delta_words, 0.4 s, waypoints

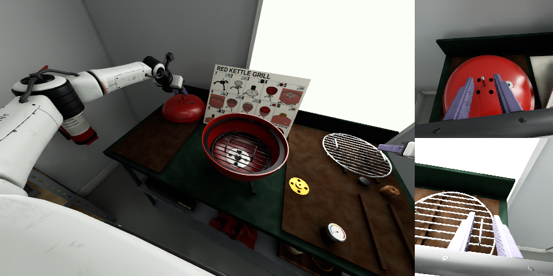R 717 419 345, 32 64 69, 91 0 -42, 38. L -143 369 707, 20 72 66, 95 1 -30, 43. Base. Camera 500, 0 72 70, 100 0 0

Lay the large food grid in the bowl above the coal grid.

R down 11 away 5 tipaway 0 close 10 L right 0 B500500500
